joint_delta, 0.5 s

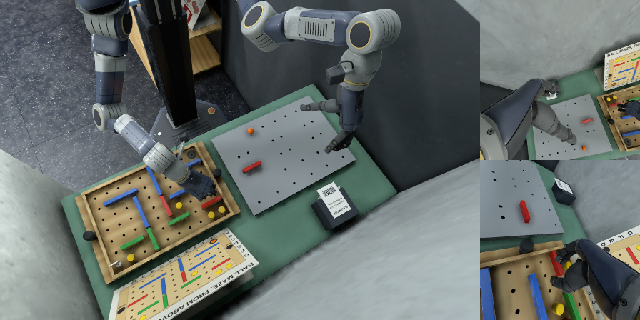R joints 41 38 -51 86 45 -76 -27, 547 -179 99, 0 -2 -100, 75 66 -1, 31, tips 15 24 125, 24 69 125, 7 70 125, -10 41 63, -22 40 58. L joints -16 107 45 26 -44 -105 14, 648 96 464, -30 -29 -91, -93 -13 34, 96, tips 15 12 123, 21 -106 124, 4 -106 125, -13 -107 122, -28 -104 102. Torso joints 621. Base. Camera 808 -270 1035, -29 26 -92, 50 86 8

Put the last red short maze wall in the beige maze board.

R311474489542237505916501t500500500i500501501m500500500r500499503l501499502 L500500500499500500500500 B500500500
